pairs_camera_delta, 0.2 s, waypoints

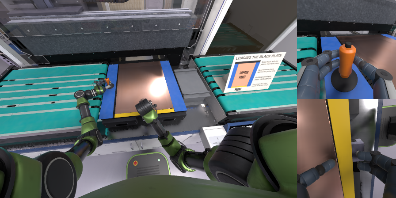R -31 109 755, 0 55 83, 11 83 -55, 41, tips 0 -30 129, 12 28 131, -12 28 131. L -353 -151 857, 29 -68 67, 95 25 -17, 22, tips 0 20 145, 12 -19 146, -12 -19 146. Base. Camera 842, 0 -56 -83

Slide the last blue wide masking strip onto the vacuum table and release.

R: position x=+2 y=-1 z=+4 rotation rx=+5.4 ry=-0.7 rz=-0.2 grip=+2 thumb thumb_x=+0 thumb_y=-1 thumb_z=+1 index index_x=+0 index_y=+0 index_z=+0 middle middle_x=+0 middle_y=+0 middle_z=+0 | L: position x=+0 y=+1 z=+1 rotation rx=-0.1 ry=+0.0 rz=+0.0 grip=-15 thumb thumb_x=+0 thumb_y=-29 thumb_z=-14 index index_x=+0 index_y=+24 index_z=-10 middle middle_x=+0 middle_y=+24 middle_z=-10 | base forward=+0 left=+0 turn_left=+0.0
